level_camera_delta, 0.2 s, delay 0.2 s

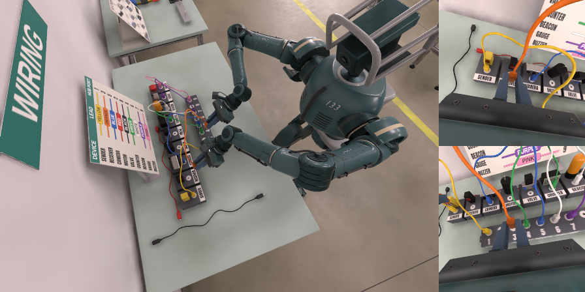R -85 799 544, -72 64 -27, -35 1 94, 15. L -126 786 336, -68 69 -23, -33 -1 94, 15. Base. Camera 1740, -4 88 47, 100 5 0

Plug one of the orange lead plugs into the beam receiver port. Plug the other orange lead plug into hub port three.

R477534488500500500485 L458546485500501500485 B500500500
